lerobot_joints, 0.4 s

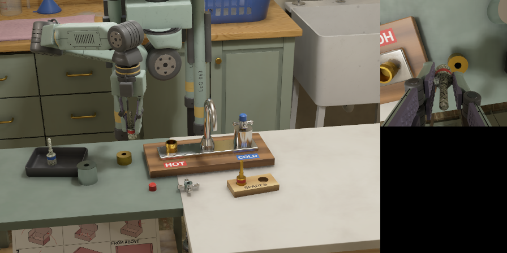R joints 81 106 -67 120 -64 101 -124, 584 -110 123, 0 0 -100, -20 -98 0, 22. Torso joints 596. Camera 2087 -123 838, -89 10 -44, 12 99 -2
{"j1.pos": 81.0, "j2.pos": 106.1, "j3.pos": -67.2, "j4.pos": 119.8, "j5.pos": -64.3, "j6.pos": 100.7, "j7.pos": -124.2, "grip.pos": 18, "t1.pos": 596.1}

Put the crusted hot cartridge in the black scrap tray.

{"j1.pos": 90.4, "j2.pos": 106.4, "j3.pos": -70.1, "j4.pos": 113.6, "j5.pos": -66.9, "j6.pos": 101.0, "j7.pos": -137.6, "grip.pos": 9, "t1.pos": 595.9}
